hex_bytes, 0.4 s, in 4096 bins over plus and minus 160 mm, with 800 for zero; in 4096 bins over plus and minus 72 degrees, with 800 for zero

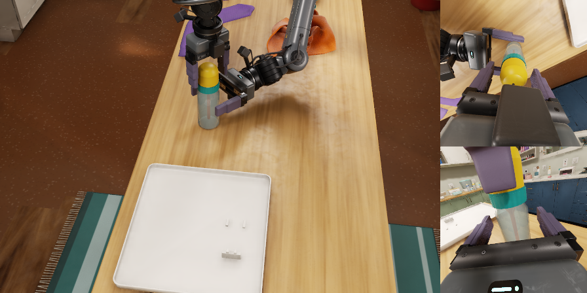R -29 863 1055, -79 0 -61, -61 0 79, 94. L -26 786 1058, 0 100 0, -79 0 -61, 80. Camera 947, 0 70 71, 100 0 0

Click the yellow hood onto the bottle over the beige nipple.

83F7FE72380080080000082D81E59780080080024D
